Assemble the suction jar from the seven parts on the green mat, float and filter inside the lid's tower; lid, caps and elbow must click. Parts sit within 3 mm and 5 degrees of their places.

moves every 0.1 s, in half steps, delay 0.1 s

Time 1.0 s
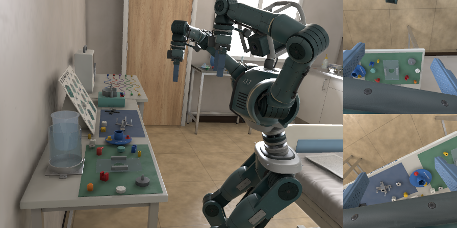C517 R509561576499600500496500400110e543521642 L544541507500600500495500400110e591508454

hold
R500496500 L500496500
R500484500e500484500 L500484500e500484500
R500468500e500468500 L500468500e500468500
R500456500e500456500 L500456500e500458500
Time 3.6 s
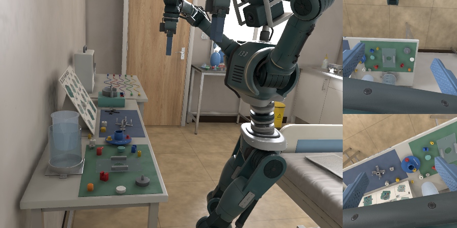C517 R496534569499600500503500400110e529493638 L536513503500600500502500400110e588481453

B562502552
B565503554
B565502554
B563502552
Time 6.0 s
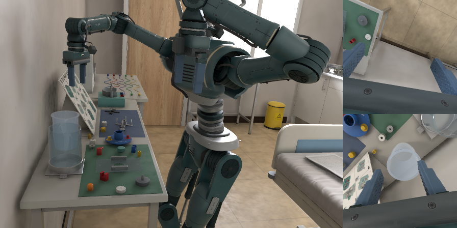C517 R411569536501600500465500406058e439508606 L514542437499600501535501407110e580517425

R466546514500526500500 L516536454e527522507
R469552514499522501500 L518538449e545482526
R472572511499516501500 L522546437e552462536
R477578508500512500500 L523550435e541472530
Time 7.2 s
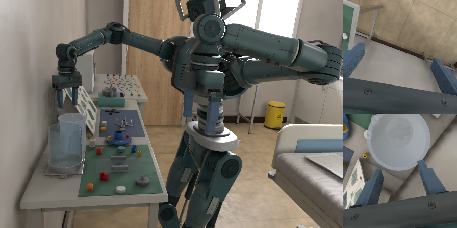C517 R401592540500600500445500416058e435520604 L520558417499600500535500406110e592519431

hold
R509500492501506501500
R520500480501514501500
R537500466500524500500
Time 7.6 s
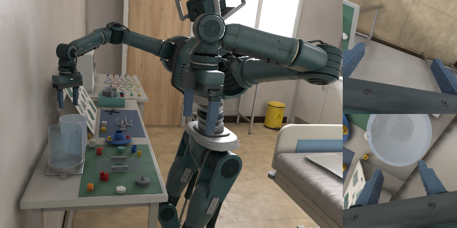C517 R403592538500600500443500418058e435520604 L519558417500600500535500406110e592519431

R547500457500532500500
R540500461500528500500
R527500473500520500500
R511500489500510500500
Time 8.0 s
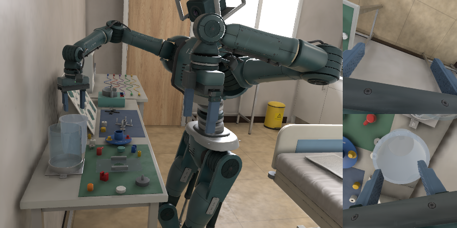C517 R411592531500600500428500431058e436518599 L520558417500600500535500406110e592519431

R504500496
hold
hold
R496510504
R493520507
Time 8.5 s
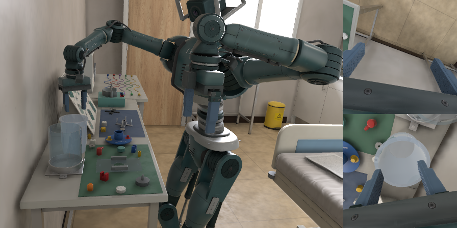C517 R412592530500600500426500433058e436517598 L519558417500600500535500406110e592519431

R490534507
R490544507
R494548506
R497546503
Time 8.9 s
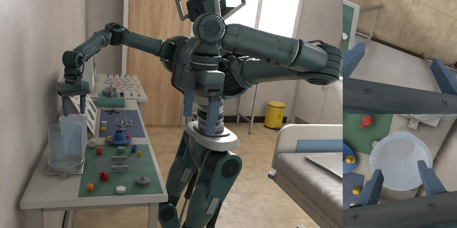C517 R410598531500600500426500433058e435521598 L519558417500600500535500406110e592519431

R500538500
R500528500500500500518
R500514500
hold
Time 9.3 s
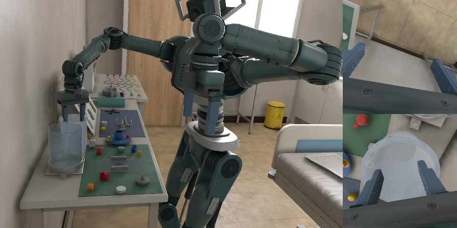C517 R410606531500600500426500433058e434526597 L519558417500600500535500406110e592519431

R500500500
hold
hold
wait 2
R500482500e503486503
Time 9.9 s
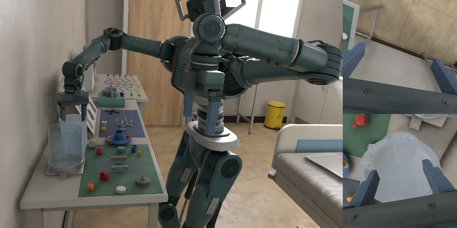C517 R410607531500600500426500433073e434526597 L519558417500600500535500406110e592519431

R500462500e506472506
R500432500
R501412499
R499402499
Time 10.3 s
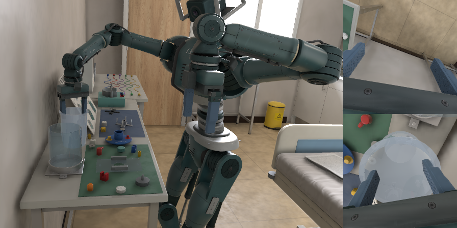C517 R410597531500600500426500433073e435521598 L519558417500600500535500406110e592519431

R499402499
R499400499
R500402497
R502406484e517458486
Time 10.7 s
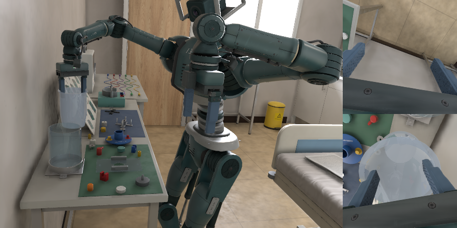C517 R410576531500600500426500433073e438512600 L519558417500600500535500406110e592519431

R502410467500504500500e517462466
R504424438500516500500e519472437
R507442412499530501500
R510466395500536500500
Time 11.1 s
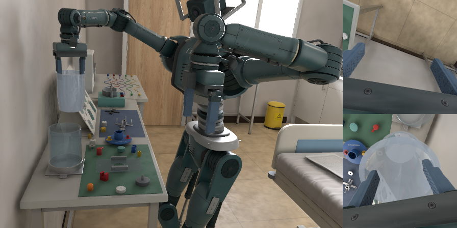C517 R410558522500600500421500439073e441505593 L520558417500600500535500406110e592519431

R508486391500536500500
R508514400500530500500
R507532415499524501500
R503542449500516503500
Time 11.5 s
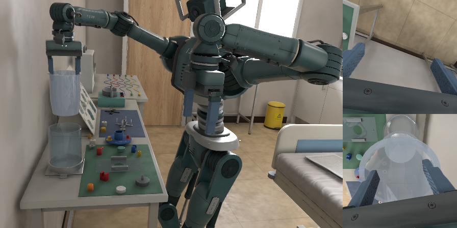C517 R413557500501600500408501460073e447508568 L520558417500600500535500407110e592519431

R500540483
R497526500
hold
hold
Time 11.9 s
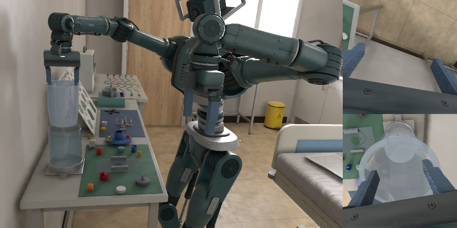C517 R413564496500600500406500465073e449513562 L519558417500600500535500406110e592519431

hold
R504510501
R508524503
R506534503
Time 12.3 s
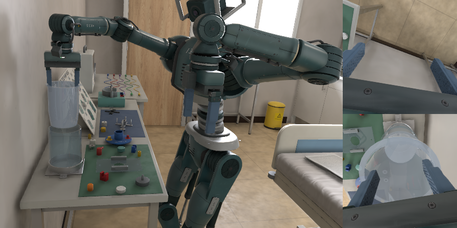C517 R413565496500600500407500464073e448513562 L520558417500600500535500406110e592519431

R501540501
R500554500
R501568499
R500582500
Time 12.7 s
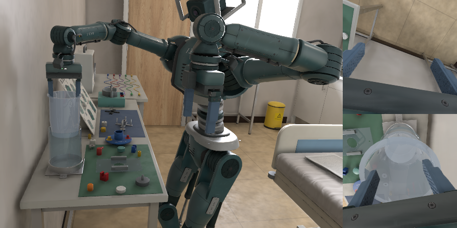C517 R414576496500600500407500464073e446516564 L520558417500600500535500406110e592519431

R501588501e492534500
R503586500e494536497
R503576500e496536496
R503558500e497530494
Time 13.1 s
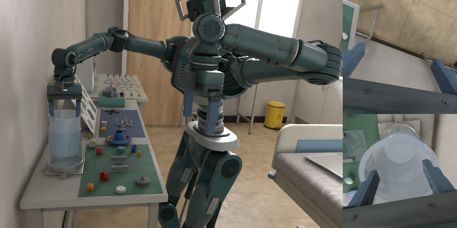C517 R414593496499600500406499465073e444524564 L519558417500600500535500406110e592519431

R503542500
R503530500
R503526500
R504514499
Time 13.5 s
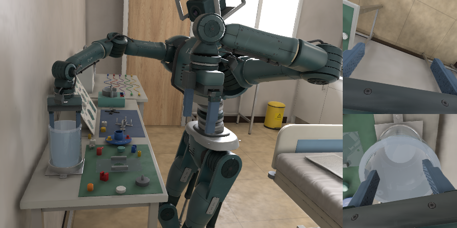C517 R413602496499600500406499465073e444529563 L519558417500600500535500406110e592519431

hold
hold
R503504500500498500490
R503504500500498500490
R503502500500500500490
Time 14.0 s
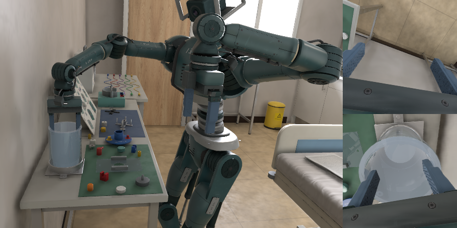C517 R414603496500600500407500464069e444530562 L519558417500600500535500406110e592519431

hold
R500494500
R500484500
R500466500
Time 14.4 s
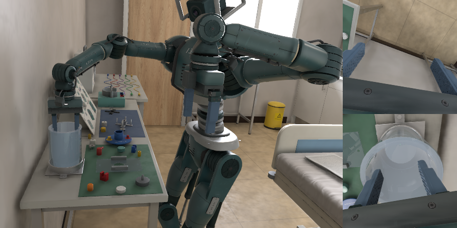C517 R414603496500600500407500464059e444530563 L520558417500600500535500407110e592519431

R501442504
R507428513500502500500
R522446543500512500500 L500500500
R539478571500522500496
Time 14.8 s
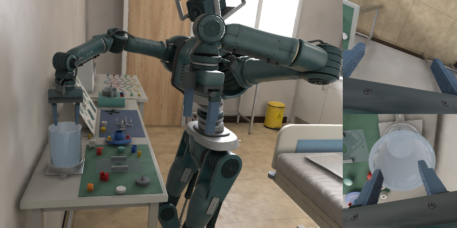C517 R415593497500600500406500465059e443523565 L519558417500600500535500406110e592519431

R546504587500528500500e482448590
R550518591500528497500e489456586
R553524591500528497500e493466582
R553526591501528499500
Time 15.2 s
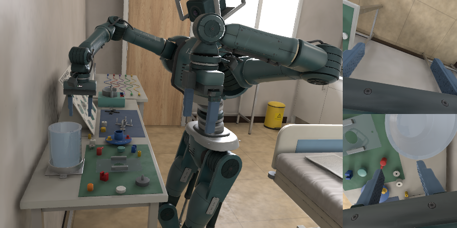C517 R424591514500600500402499482055e440512584 L519558417500600500535500406110e592519431

R550524591501528499500
R550524591501528499500
R551524593501528499500e499500582
R553524591501526499500e496520590
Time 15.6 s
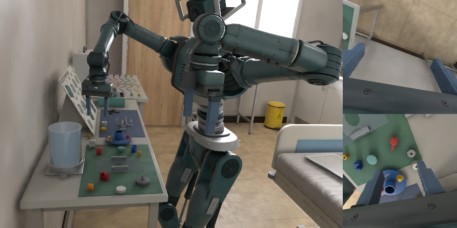C517 R434597534500600500400500503055e440507600 L519558417500600500535500406110e592519431

R551528590500528500500e499532591
R549536584500528500500e502542588
R540554570501522499500e496562571
R529568550501514499500e492570544
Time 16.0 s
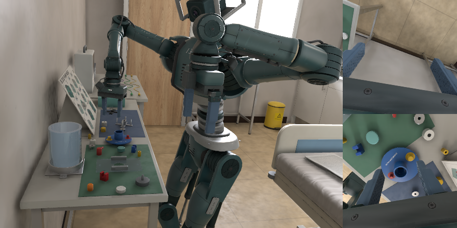C517 R445603553499600499403500523055e440513619 L519558417500600500535500406110e592519431

R514562526e491558520
R506544509e493546510
R501522501e497532506
Re500512503
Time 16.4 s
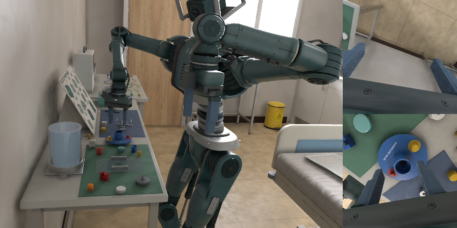C517 R449615559500600499404500529055e438526626 L519558417500600500535500406110e592519431

hold
hold
R501508507
R503520514
